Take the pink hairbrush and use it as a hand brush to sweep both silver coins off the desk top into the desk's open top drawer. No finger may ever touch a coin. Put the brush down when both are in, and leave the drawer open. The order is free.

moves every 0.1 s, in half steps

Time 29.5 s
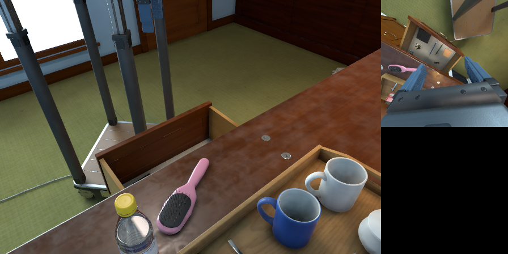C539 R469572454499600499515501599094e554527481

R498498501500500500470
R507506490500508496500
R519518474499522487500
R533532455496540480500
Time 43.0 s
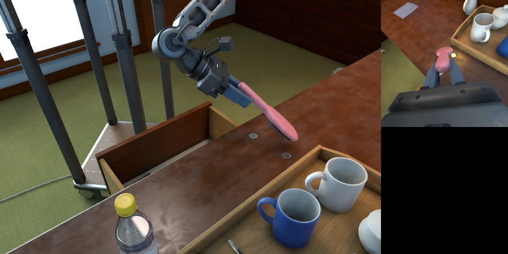C539 R530605404578563494492501400028e537531471

R526514445
R523520462
R511528486
R496528502
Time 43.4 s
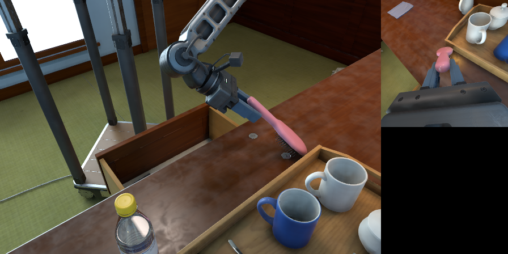C539 R534610397578563494492500400028e536537468

R483526505
R469514505
R457508506
R438502508e472500490
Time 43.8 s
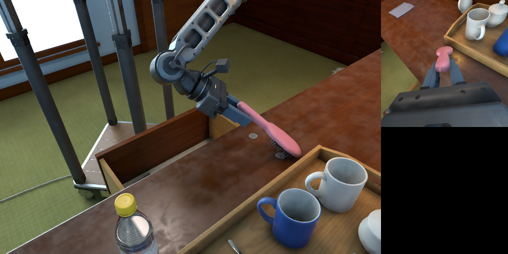C539 R527613398580560493492500400028e531539466

R423502509e462500488
R415502511
R415502511
R413502512
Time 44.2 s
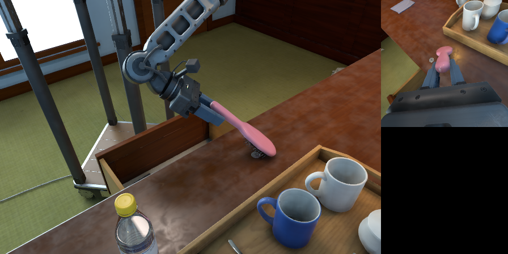C539 R510613399580560494492500400028e521540463

R413502512
R413502512
R415502511
R414502509
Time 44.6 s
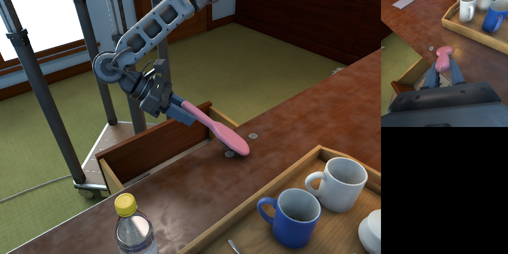C539 R493613401580560494492500400028e509543460

R414502509
R413502512e434496498
R415502511e433494501
R414500509e435504502
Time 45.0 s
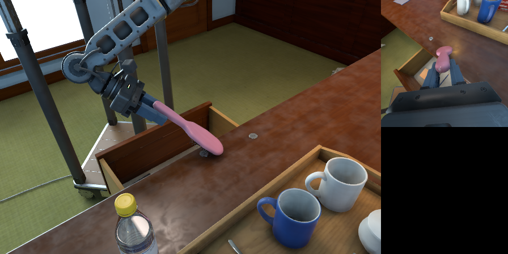C539 R475613402579560494492500400028e494544459

R415502511
R413502512
R420502511
R449502507
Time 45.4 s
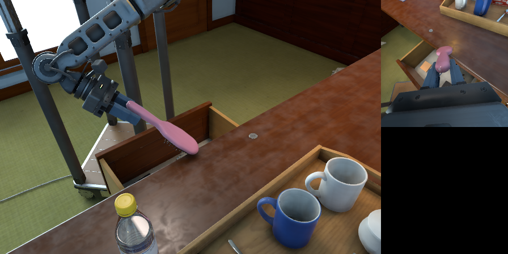C539 R458613403580560494492500400028e479548461

R480502504
hold
hold
hold
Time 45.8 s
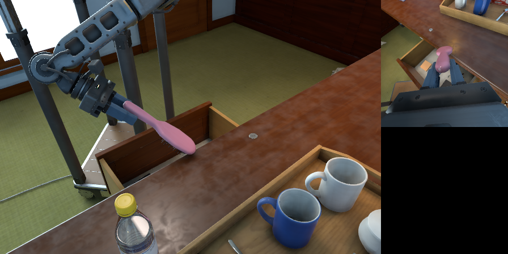C539 R458613403580560494492500400028e477548461

hold
hold
hold
hold
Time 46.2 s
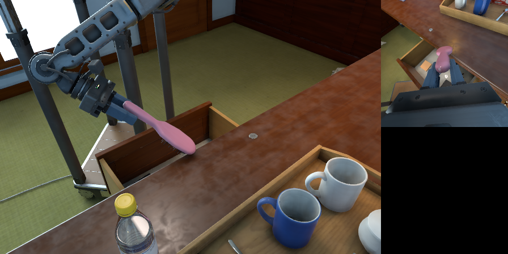C539 R458613403580560494492500400028e477548461

R497486503502502510500
R504470505501502513500
R534458518500504509500
R563460534501506502500
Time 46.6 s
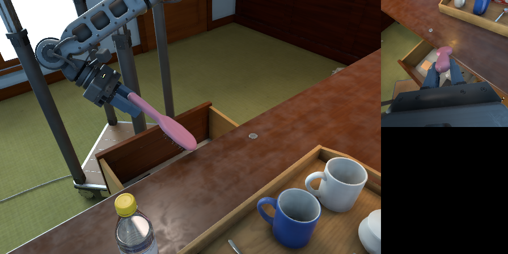C539 R463607406575565491489500401028e485542460

R583470545501508502500
R595484552501508502500
R601492556500508500500
R598496555502510499500
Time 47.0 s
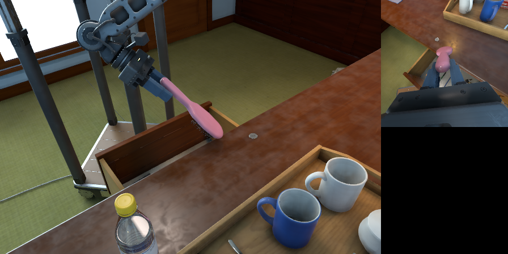C539 R483605417574566486482499402028e509530463

R598498555503510501500
R601500556501508502500
R601504556500508500500
R593506553500510500500
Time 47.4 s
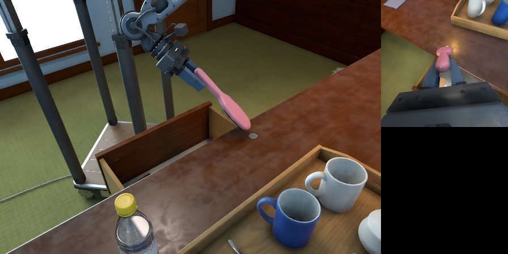C539 R504606428571567480474499403028e532523471

R576504543503508501500e568474540
R556502532502506499500e547478532
R527500517
R507498506500500500500
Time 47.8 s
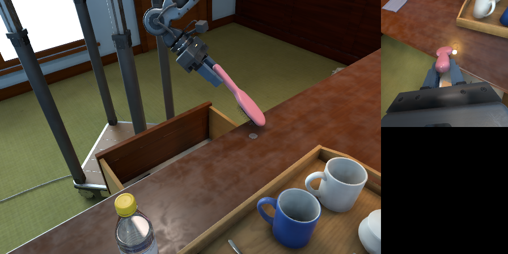C539 R514607434570568478470500405028e542519478

hold
hold
R499496503
hold
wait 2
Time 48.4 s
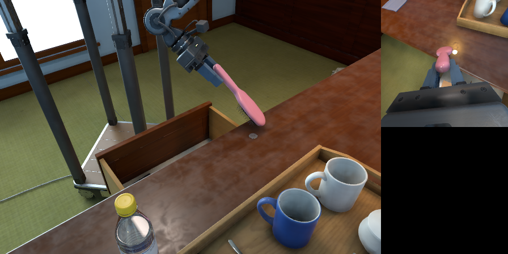C539 R515607434570568478470500405028e543519478

R500494485498498495500
R504494463498498490500
R505494446499500492500
R507494436498502495500
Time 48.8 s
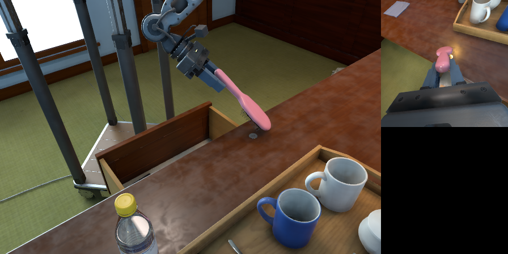C539 R516606425574564478471500404028e540521475

R509508455
R506526484
R498530501
R487526506
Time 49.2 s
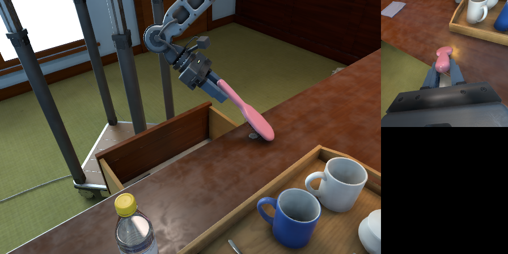C539 R517612421574563477471500404028e538525473

R474512509
R456508515502500504500
R440504522e470504487
R424502527
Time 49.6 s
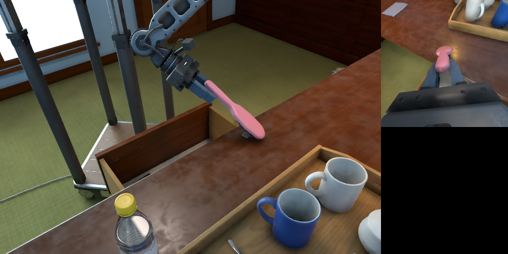C539 R507613424576561477471499404028e532527469

R419502529
R421502528
R421502528
R423502525
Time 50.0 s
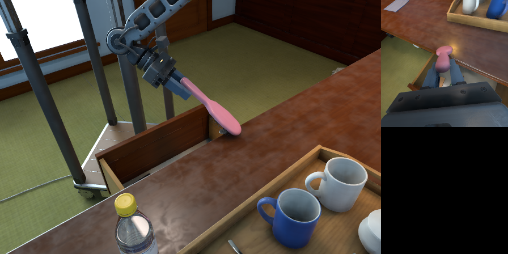C539 R491613429576561477471499404028e521530465

R451502517
hold
R497498503
hold
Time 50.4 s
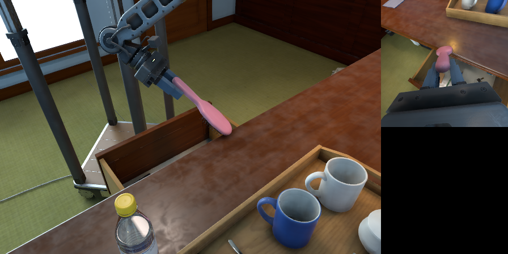C539 R487613430574563477471500404028e518531464

hold
R498480501501502502500
R499462498504508500500
R502460484519528494500
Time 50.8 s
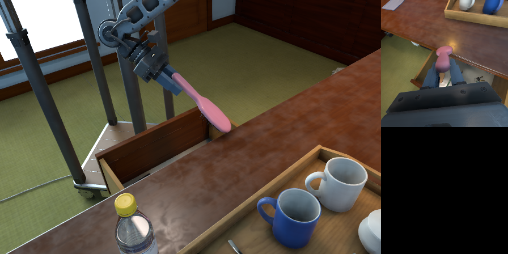C539 R487609429573564476465503406028e519528465

R506470469533552486500
R506484463538564481500e508464514
R506492463537566480500
R504496463536566478500e526496508
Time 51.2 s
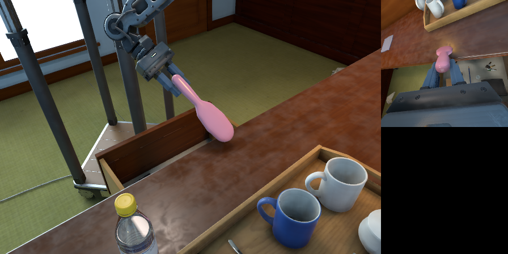C539 R488606421566563460430534437028e521521468

R503496462536568473500e537510506
R502498464534566472500e542516506
R501496462531566471500e543518508
R504498463530566469500e545522509
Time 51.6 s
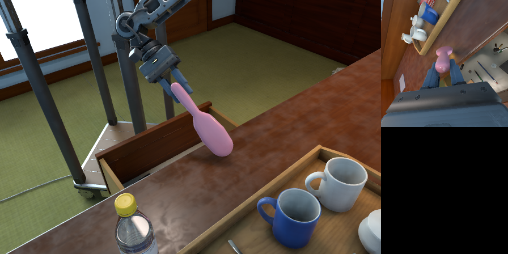C539 R489606412555563445421560488028e530525469

R502498464529566467500e546520510
R502498464528566464500e544520511
R502498464525566463500e534504513
R502498464523566462500e538504516
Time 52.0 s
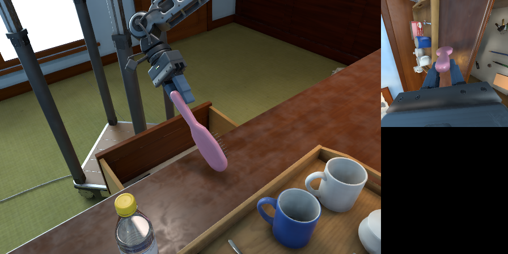C539 R490606404542562434446576537028e538528472

R500498465520566461500e533498516
R502500464517566460500e536504517
R502498464515566459500e532494519
R501500467514566457500e531504517
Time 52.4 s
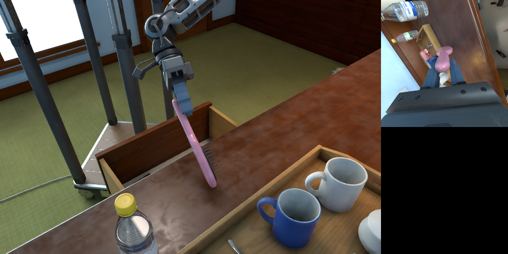C539 R491607395525561425497578562028e545528476

R500498465511566456500e531504517
R503502466508564457500e531512515
R501500467505566456500e531510517
R501502467502566455500e526506515
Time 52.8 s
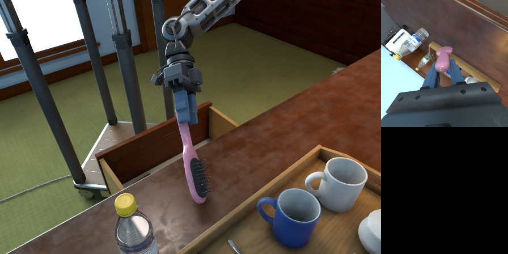C539 R492608387507560421552566554028e552530479

R501502467500566454500e523506514
R501502467497566453500e524518511
R499502468495564454500e524526509
R500502470492564456500e521526508
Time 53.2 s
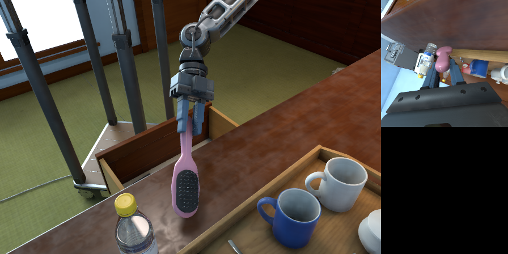C539 R492609380489560421589541518028e557533482

R500502470490566456500e517518508
R503502468487566455500e505508502
R502502469484562459500e497500497
R500500476485550465500e494498496
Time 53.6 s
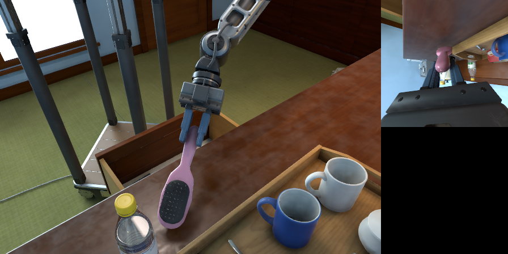C539 R493611373470559425595510470028e558535482

R500502485487536475500e491496495
R502516499493520488500e501512497
R504532509e513536501
R505542515e522548506
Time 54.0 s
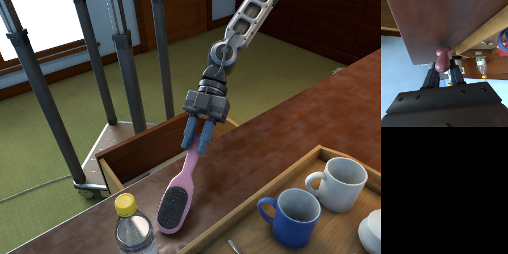C539 R494616373466559426591501459028e558537481

R503542516500500500500e523552507
R505542515
R505544515
R502542514e514550507
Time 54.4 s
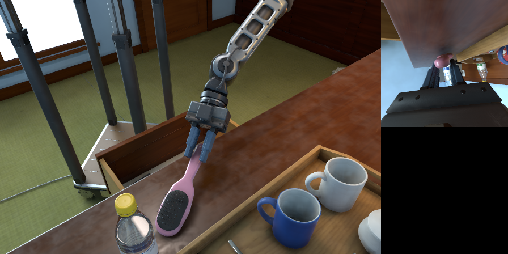C539 R495626375466558426591501459028e562549483

R502542514e515558509
R502542514
R505540515
R503532512
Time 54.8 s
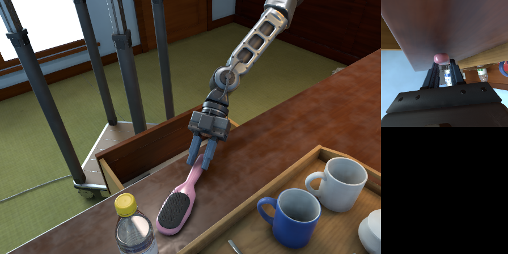C539 R496636378466558426591501459028e565561485

R502524510e505530507
Re505516507
hold
R498496501
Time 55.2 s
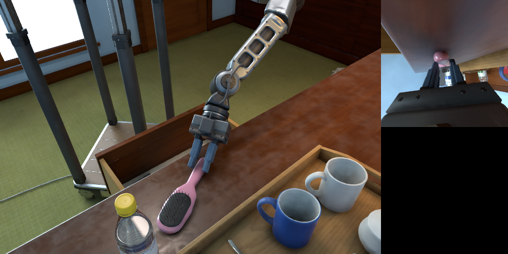C539 R496638379466559426591501459028e566565486

hold
R499498503500500500528
R499496503
hold
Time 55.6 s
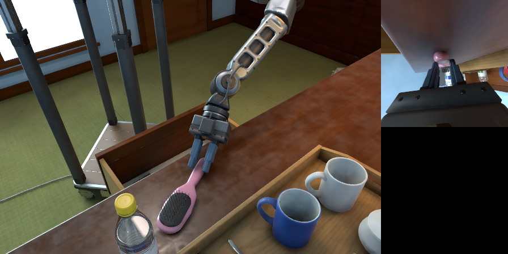C539 R496638379466559426591501459028e566565486

hold
hold
hold
hold
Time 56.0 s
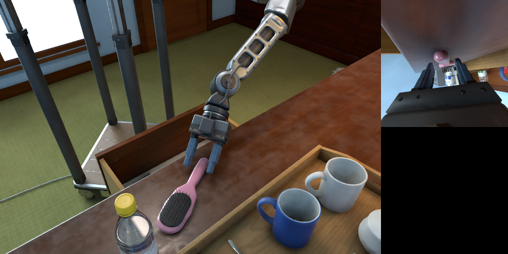C539 R496638379466559426591501459056e566565486

hold
R499494503
R501480508
R506462515500500500524
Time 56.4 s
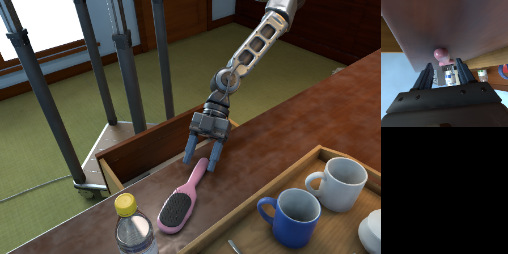C539 R497636380466559427591501459056e567564487

R513440525
R516422532
R519414538
R518414542
